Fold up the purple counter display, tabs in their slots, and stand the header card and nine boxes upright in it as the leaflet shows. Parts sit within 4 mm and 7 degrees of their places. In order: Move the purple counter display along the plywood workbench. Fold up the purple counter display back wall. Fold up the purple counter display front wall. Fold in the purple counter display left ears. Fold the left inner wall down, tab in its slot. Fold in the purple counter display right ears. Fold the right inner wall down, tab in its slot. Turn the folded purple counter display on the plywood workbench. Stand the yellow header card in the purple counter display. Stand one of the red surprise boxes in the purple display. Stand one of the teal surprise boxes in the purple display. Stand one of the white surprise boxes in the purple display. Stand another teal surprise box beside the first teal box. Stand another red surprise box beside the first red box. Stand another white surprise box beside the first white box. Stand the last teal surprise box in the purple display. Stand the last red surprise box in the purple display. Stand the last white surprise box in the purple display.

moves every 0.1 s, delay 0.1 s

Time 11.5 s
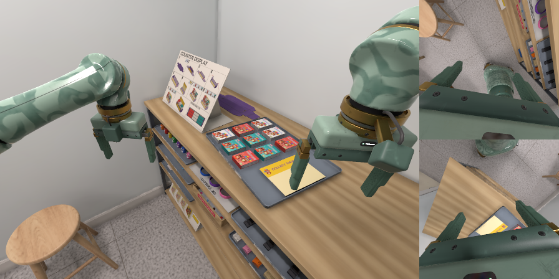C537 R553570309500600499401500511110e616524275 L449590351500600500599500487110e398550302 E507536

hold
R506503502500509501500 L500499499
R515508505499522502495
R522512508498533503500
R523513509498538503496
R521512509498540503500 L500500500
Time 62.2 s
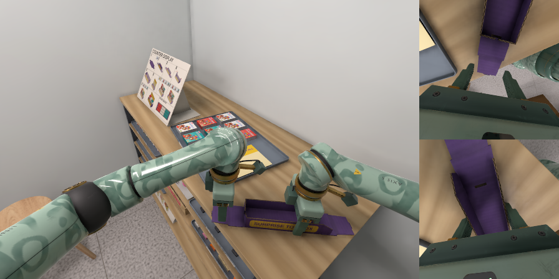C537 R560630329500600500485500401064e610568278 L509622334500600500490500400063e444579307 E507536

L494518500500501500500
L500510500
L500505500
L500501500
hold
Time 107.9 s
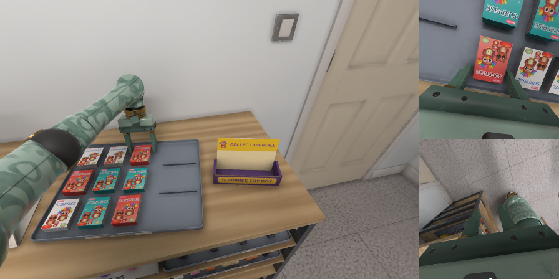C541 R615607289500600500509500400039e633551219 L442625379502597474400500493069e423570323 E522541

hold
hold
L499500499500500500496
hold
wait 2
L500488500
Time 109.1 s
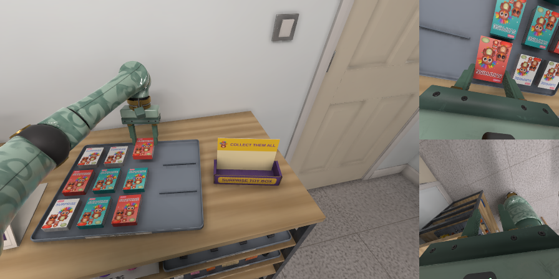C541 R615607289500600500509500400039e633551219 L449613376496598480400494493058e418567323 E522541

L550486470508499507500
L551486468510499505500
L552487467514499504500
L550488468518500502500
L550489469524503501500
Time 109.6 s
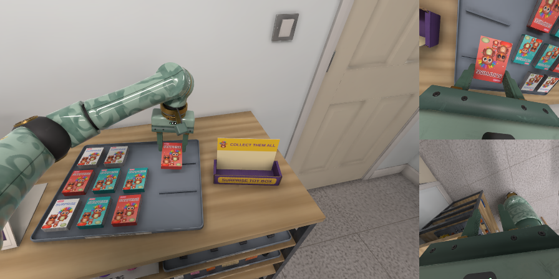C541 R615607289500600500509500400039e633551219 L475606360485599502402485490058e420564324 E522541

L550489469530506500500e523503505
L550489469532508498500e529501506
L550490468530510496500e534494508
L546492470523510495500e536488509
L540494472516508494500e535487507
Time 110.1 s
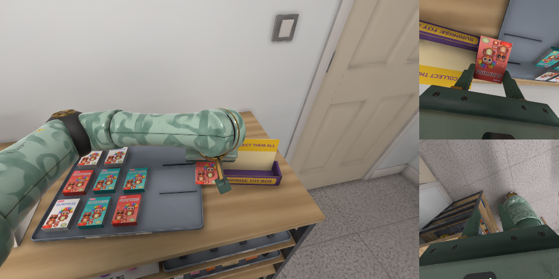C541 R615607289500600500509500400039e633551219 L502601343492584554400493497058e433563328 E522541

L531496477509506494500e528492503
L522498482505504495500
L512499490
hold
hold
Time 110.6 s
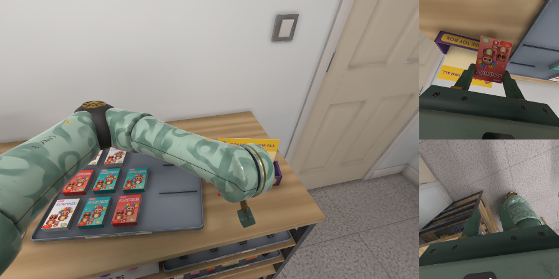C541 R615607289500600500509500400039e633551219 L514599334503576565400500504058e446559330 E522541

hold
L500499512508500500500
L501499524517500500500
L501499530524500500500
L501498531528501499500
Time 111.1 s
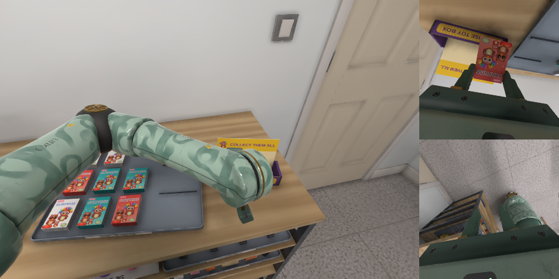C541 R615607289500600500509500400039e633551219 L515599341502566575400500503058e446561329 E522541

L501497532529501499500
L501498531528500499500
L501509524520500500500
L500522516511500500500
L500526507
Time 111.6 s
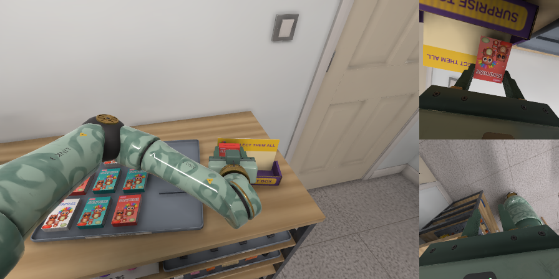C541 R615607289500600500509500400039e633551219 L516601356503528596400500503058e448566328 E522541

L499524503
L496518504e502500500
L494511507
L495507506
L498504502
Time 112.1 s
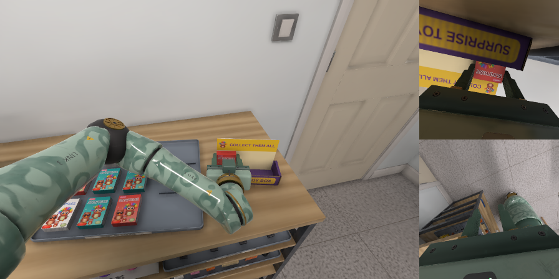C541 R615607289500600500509500400039e633551219 L514611359503526597400500504058e449567327 E522541

L499503499
hold
hold
L500500500500500500500
hold
